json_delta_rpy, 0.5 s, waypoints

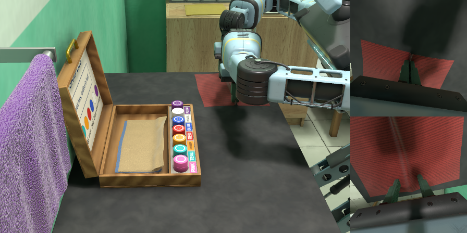R 389 -341 13, 0 -1 -100, 100 0 0, 45. L 390 -154 13, 0 0 -100, 100 1 0, 2. Base. Camera 623 1040 680, -2 -85 -53, -100 2 0

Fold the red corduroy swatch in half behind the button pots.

{"right": {"position": {"x": 0.1, "y": -0.1, "z": -3.0}, "rotation": {"roll": 0.0, "pitch": -0.4, "yaw": 0.0}, "grip": 0.27}, "left": {"position": {"x": 0.1, "y": 0.0, "z": -1.0}, "rotation": {"roll": -0.1, "pitch": -0.1, "yaw": -0.2}, "grip": 0.00}, "base": {"forward": 0.0, "left": 0.3, "turn_left": 0.0}}
